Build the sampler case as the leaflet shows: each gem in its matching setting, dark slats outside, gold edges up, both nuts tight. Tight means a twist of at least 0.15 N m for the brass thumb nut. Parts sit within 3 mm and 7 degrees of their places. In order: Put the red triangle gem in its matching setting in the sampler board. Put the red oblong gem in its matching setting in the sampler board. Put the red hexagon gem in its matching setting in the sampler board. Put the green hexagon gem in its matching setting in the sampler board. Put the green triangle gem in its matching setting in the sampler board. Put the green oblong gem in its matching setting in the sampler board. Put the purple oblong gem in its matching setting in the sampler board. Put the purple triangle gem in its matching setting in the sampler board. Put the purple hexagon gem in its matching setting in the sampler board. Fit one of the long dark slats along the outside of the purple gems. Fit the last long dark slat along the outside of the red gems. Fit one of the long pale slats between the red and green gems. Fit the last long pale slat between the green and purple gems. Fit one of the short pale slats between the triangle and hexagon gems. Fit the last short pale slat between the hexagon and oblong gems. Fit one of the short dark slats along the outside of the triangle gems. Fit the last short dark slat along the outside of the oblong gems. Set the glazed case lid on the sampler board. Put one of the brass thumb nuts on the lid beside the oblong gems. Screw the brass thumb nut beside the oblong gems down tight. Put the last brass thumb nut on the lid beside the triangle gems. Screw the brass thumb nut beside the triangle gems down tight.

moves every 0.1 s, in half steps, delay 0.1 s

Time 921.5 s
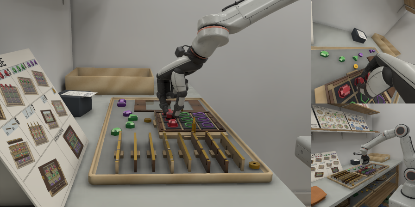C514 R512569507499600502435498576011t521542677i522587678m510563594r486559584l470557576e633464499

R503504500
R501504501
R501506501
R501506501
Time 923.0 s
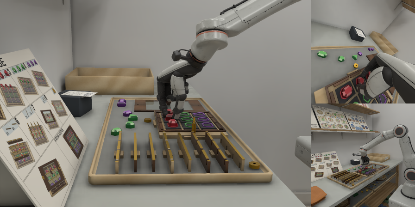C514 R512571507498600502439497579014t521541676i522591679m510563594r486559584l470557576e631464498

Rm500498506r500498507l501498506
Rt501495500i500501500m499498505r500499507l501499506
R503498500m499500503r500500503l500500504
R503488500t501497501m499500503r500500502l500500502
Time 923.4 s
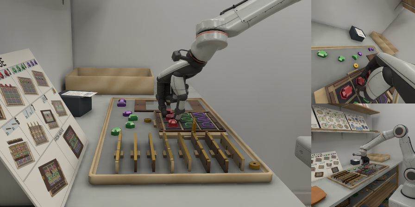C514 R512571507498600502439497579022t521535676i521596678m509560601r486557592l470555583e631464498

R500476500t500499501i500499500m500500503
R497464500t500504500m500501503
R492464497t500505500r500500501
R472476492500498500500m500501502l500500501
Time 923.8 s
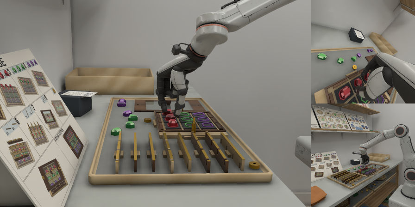C514 R512566506498600502439497579023t522535677i522596678m509561604r486557593l470555584e632464498

R449492486m500501502
R424498477500496500500
R407500472500496500500
R407508472500496500500
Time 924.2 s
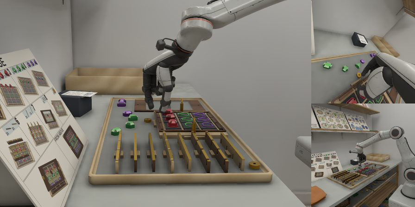C514 R498564502499600502437498578020t522537677i522596678m509562605r486557594l469555585e624467496

R415514475499496501500
R441516483
R462512490
R484506496499498504500
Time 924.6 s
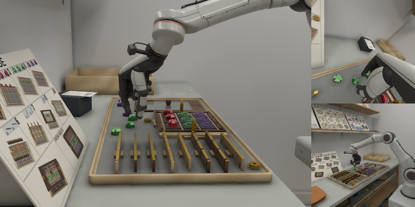C514 R482568497500600502436499576020t522537677i522596678m509562606r486557594l469555585e607477493

hold
hold
hold
R500512503
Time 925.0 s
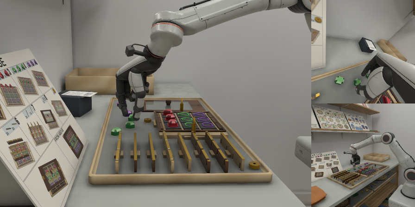C514 R481568497499600501435498576020t522537677i522596678m509562606r486557594l469555585e606478493

R500526503
R503532503
R503524500
R503516500
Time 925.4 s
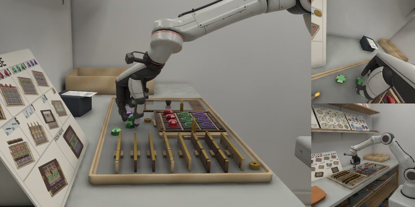C514 R481573497499600501435498576020t522537677i522596678m509562606r486557594l469555585e605478493

R501510501
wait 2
Rt500503500i500498500
Rt500505500i500496500
Rt500506500i500495500
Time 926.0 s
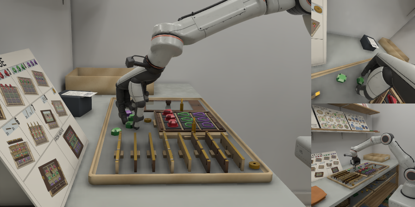C514 R481575497499600501435498576020t522537677i522596678m509562606r486557594l469555585e604479492

Rt500507499i500495500
Rt500507499i500495500
Ri500495500
Ri500495500
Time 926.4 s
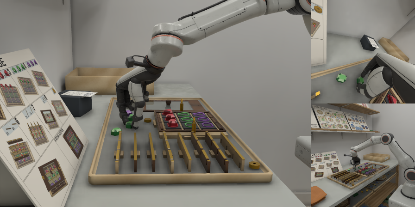C514 R481575497499600501435498576012t522542677i522590678m509562606r486557594l469555585e604479492

Rt500503499i500497499m500500499r500500499l501500499
Rt500505498i501495498m500500496r500500496l501501496
R503498500m500499495
R501492501t500507499i501495499m500500495r500500496l501501496
R501480501m500500495r500500496l500501497
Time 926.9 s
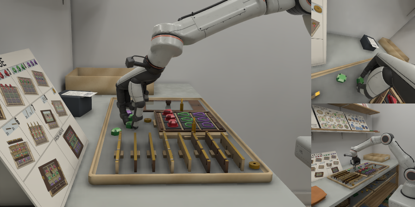C514 R481575497499600501435498576011t522543676i522588678m509562602r486557590l470556582e604479493

R504466501m500500495r499500496l500501497
R516450504500502500500
R531440508m500501497r500501497l500501498
R559454514500504500500
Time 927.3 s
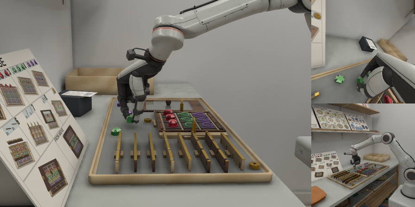C514 R482569497498600501435498576010t521543677i522588678m509562596r486557586l470557578e607477493

R582476520500506500500
R598490524499506499500m500500499r499502499l501500499
R609496527500506497500
R613500528500506497500
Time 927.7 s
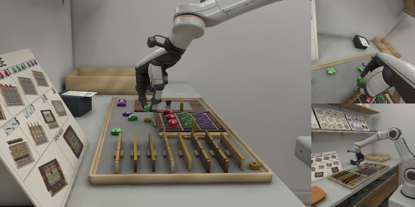C514 R498562501498600501438498578011t521544677i522588678m509563595r486558584l469558576e622468496

R608506525500506497500
R591516522500506497500
R569526518500506497500
R542528511
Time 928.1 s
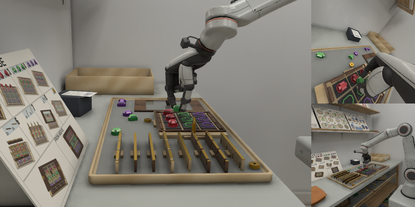C514 R520564506497600501441498581011t521544677i522588678m509563594r486559584l469558576e640462499

R518524504
hold
R503504500
hold
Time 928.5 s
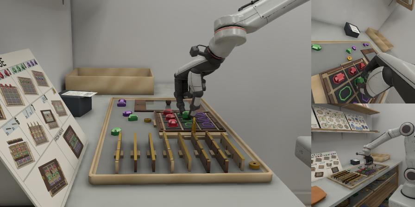C514 R526568508498600501443498582011t521544677i522588678m509563594r486559584l469558576e643461500

R501498501
hold
R501502499500504500500
R501506499500506500500
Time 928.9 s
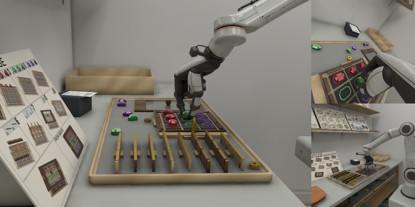C514 R526568508499600501443498582011t521544677i522588678m509563594r486559584l469558576e643462500

R501506499
R501504501
R501504501
R501506501
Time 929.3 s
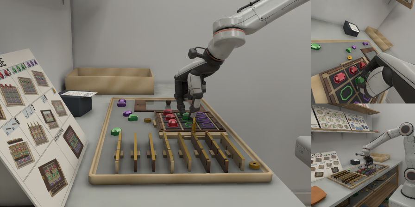C514 R526570507499600501445498583011t521544677i522588678m509563594r486559584l469558576e642462499

R501506501
R501504501t502506499
hold
hold
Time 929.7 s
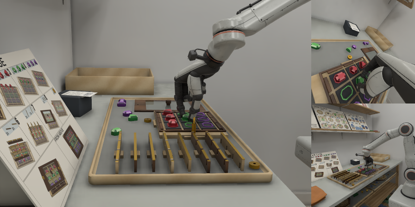C514 R526571507499600501445498583011t521544677i522588678m509563594r486559584l469558576e641462499

Rt501503499i500497499
Rt499500500i500499500l500500501
Rt500499500i500501500l500500501
Rt500498500i500502500l501500500
Rt500497500i500502500l501500499
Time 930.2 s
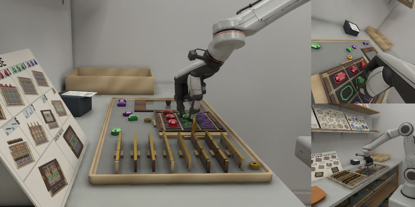C514 R526571508499600501445499583012t521543677i522589679m509563594r485560584l469558576e641462499

Rt500496500i500503500
Rt500491500i499507500m500500503r500500503l500499502
Rt500491500i499507500m500498505r500498506l500500504
Rt500492500i499507500m500498506r500498506l500500504
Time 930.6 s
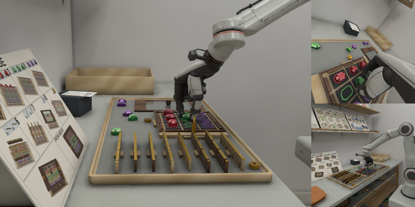C514 R526571507499600501445499583020t521537677i522594678m509563596r486559585l469557577e641462499

Rt500499500m500498505r500498505l500500502
R501494501t500502500m499500503r500500503l500500502
R501482501i500499499m499500503r500500503l501500502
R500468500i500498500m500501503
